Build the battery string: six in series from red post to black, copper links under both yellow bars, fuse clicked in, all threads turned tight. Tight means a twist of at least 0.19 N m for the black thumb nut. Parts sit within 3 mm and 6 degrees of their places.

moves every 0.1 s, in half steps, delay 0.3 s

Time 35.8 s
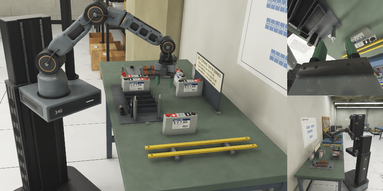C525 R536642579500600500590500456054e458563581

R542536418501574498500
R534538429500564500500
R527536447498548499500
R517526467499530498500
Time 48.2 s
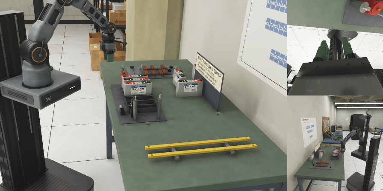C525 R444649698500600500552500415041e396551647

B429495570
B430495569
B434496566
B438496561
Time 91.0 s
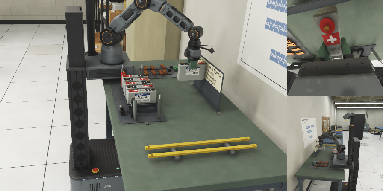C525 R577638654499600500522501402034e505557687

R497392497
R491400493
R478422481
R463450469
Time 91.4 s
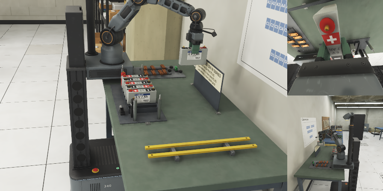C525 R577615654499600501522501402034e501553689

R444482455
R430504445500502500500
R422520439
R422524437
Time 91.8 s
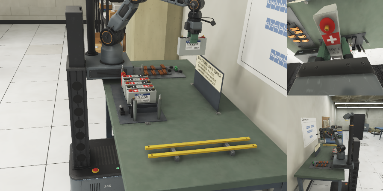C525 R568606646500600500522500402034e495550688

R422526439
R422526439
R420528438
R420528436
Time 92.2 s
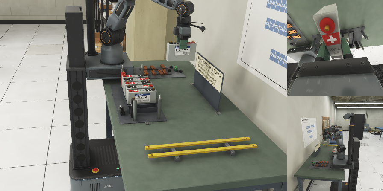C525 R554612634500600500521500402034e488547685

R420526436
R422524439
R422526439
R422528439
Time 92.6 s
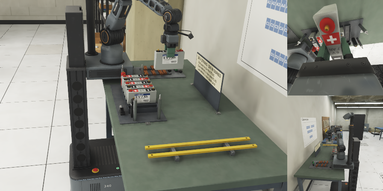C525 R535620618500600500521500402034e483547681

R427534442
R434542446
R447556458
R461570468
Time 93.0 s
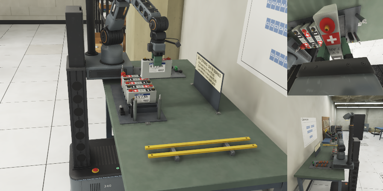C525 R520628605500600500521500402034e479549674

R474580480
R482582489
R490570493
R493552496
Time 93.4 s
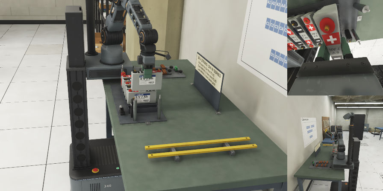C525 R512645598500600500521500402034e479553666

R498526499
R499508502
hold
R499494502
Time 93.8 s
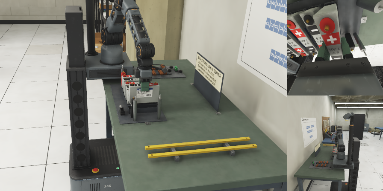C525 R511656597500600500521500402034e480558661

hold
R498492499
hold
hold
hold
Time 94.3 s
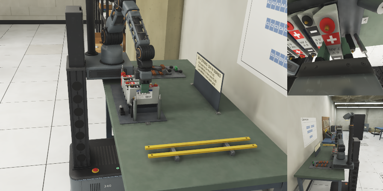C525 R511656597500600500521500402034e480558660

hold
R501492502
R501492504
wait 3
R500492500
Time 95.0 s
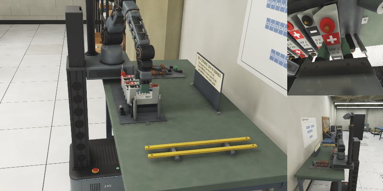C525 R511656597500600500521500402034e480558661

R501496498
R501508498499500502500
R501518498
R502528501
R500530500498500499500
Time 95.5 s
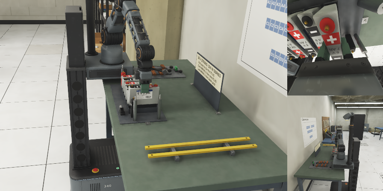C525 R511658597499600500521500402034e481559660

R499528502
R499520502
R499510502
hold
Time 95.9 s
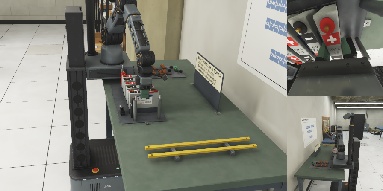C525 R511665597499600499521499402034e482562657

hold
R500492500
hold
hold
hold
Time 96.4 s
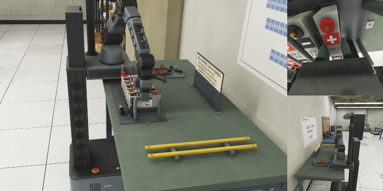C525 R511668597499600499521500402034e483563656

hold
hold
R498492499
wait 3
R499500502500500500510
R499500502500500500507
hold
hold
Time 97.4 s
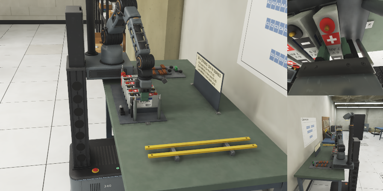C525 R511668597499600499521499402034e483564656

R498500501
R500496500
R500482500
R499462502
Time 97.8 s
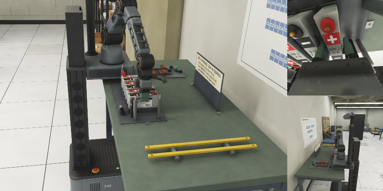C525 R511668597499600499521499402041e483563656

R501444511500498500500
R507432521500494500500
R514434539500488500500
R520448562502482501500
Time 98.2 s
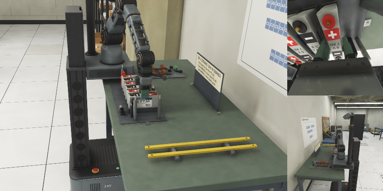C525 R511660597499600499522499402041e481560659

R524466584502478501495
R529482597500474500500
R532494602500470500500
R531498606502470501500
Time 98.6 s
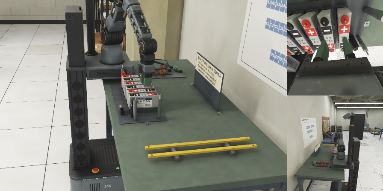C525 R514649610499600499533500406041e480551670

R531500606502470499500
R529500606501470498500
R529500606500470500500
R528502608502470501500
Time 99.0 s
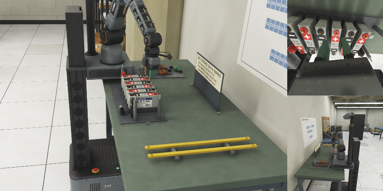C525 R521648632499600499553500415036e479545683

R528506608502472501500
R528508608502472499500
R526512607502470499500
R527518605502470501500
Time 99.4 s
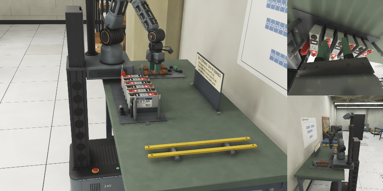C525 R526649655499600499570500428036e477541694

R525522605502472501500
R525522605502472499500
R522522606501472498500
R522524606500470500500
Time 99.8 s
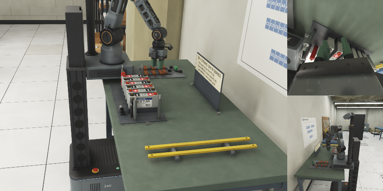C525 R531652677499600499583500445036e478540701

R524524606502470501500
R524524606502472501500
R524522608502470499500
R522524608502470499500
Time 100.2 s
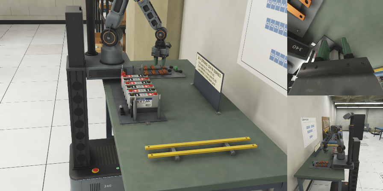C525 R535657700499600499593500464036e482541706

R520524605502472499500
R522524608502472501500
R520522607502470501500
R519522609502470501500
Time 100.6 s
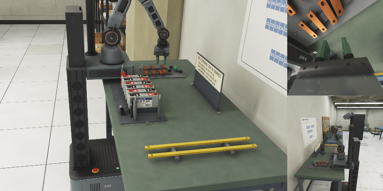C525 R538662722500600499599500485036e489544714

R518524605502472501500
R518528600502472501500
R516528585502476499500
R513526566502482499500
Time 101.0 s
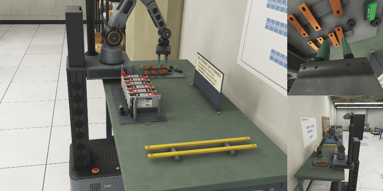C525 R541667745499600500600501506036e495548725

R509520542500490500500
R505514520500494500500
R502506507
R501502502
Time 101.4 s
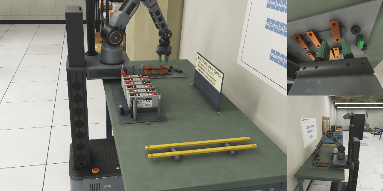C525 R543672759500600500598500520036e500554733

hold
hold
R500500500
hold
hold
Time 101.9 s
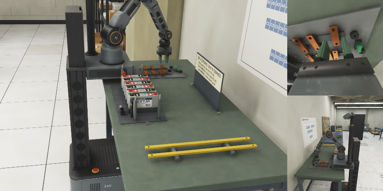C525 R544673760500600500598500521036e501554734

hold
hold
hold
R502500499
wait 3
R499504502
R499510502
R499524502
R500536500
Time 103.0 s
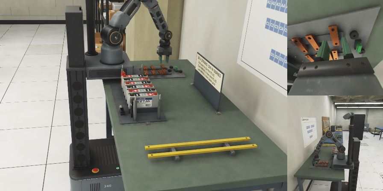C525 R544673760500600500598500521036e501555734

R500538500
R500530500500500500496
R500518500
R500508500
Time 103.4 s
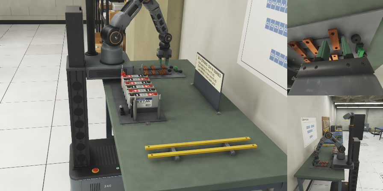C525 R544680760500600500598500521036e505558736

hold
hold
R500500500500500500468
hold
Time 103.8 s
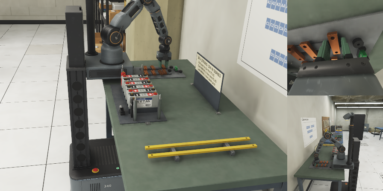C525 R544682760500600500598500521032e506560737

hold
hold
hold
hold
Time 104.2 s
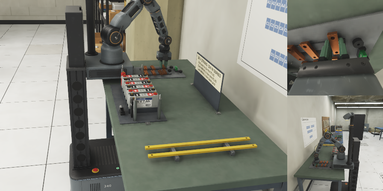C525 R544682760500600500598500521021e506560737

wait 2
R500496500
R501492498
R503478490
R506466479
R507458458
R511458437
R513462416
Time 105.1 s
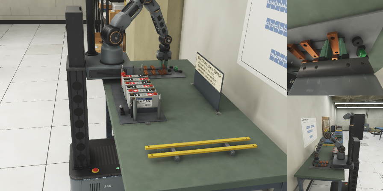C525 R544679759500600500598500521021e504557735

R510472403
R508476398
R502478397500500500500
R496478397
